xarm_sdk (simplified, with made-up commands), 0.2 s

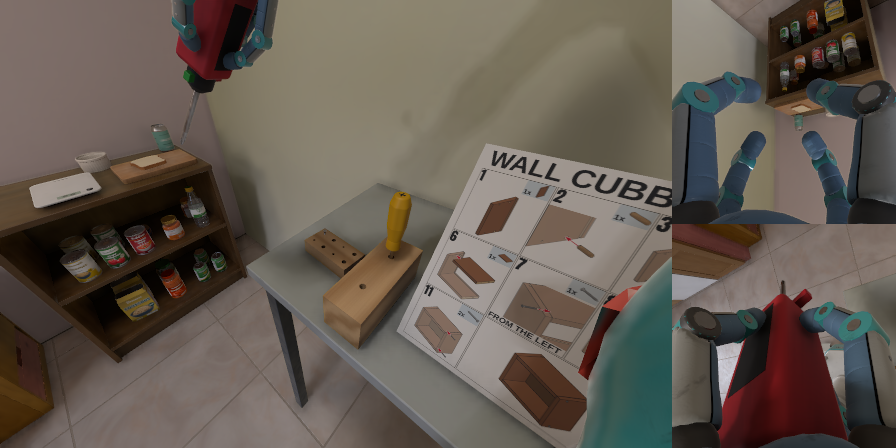R 474 -145 372, 46 39 -80, -69 -41 -60, 35, tips 0 -25 122, 23 0 123, 0 23 123, -25 0 123. L 465 273 344, 53 -23 -81, -23 88 -40, 46, tips 0 30 123, 30 0 123, 0 -30 123, -29 0 123. Base. Head -38 37. Camera 145 -53 369, 63 -49 -60, -61 -79 0
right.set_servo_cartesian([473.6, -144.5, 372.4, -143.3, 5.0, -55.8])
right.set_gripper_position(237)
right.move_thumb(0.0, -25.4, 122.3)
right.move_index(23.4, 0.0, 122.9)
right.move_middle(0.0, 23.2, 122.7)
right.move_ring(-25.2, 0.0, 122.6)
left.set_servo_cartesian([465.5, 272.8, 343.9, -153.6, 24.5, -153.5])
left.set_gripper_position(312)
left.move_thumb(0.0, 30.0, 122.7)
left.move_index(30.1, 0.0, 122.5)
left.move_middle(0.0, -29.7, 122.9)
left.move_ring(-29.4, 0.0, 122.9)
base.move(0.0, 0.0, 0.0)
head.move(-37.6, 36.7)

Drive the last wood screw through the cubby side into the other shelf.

right.set_servo_cartesian([475.0, -168.9, 343.9, -149.8, 5.5, -63.3])
right.set_gripper_position(136)
right.move_thumb(0.0, 1.7, 107.2)
right.move_index(-14.6, 0.0, 96.8)
right.move_middle(0.0, -13.8, 96.7)
right.move_ring(12.8, 0.0, 97.6)
left.set_servo_cartesian([465.3, 272.9, 344.0, -153.6, 24.6, -153.5])
left.set_gripper_position(317)
left.move_thumb(0.0, 30.1, 122.8)
left.move_index(30.2, 0.0, 122.5)
left.move_middle(0.0, -29.7, 122.8)
left.move_ring(-29.9, 0.0, 122.8)
base.move(-0.1, 0.0, 0.0)
head.move(-37.5, 36.7)
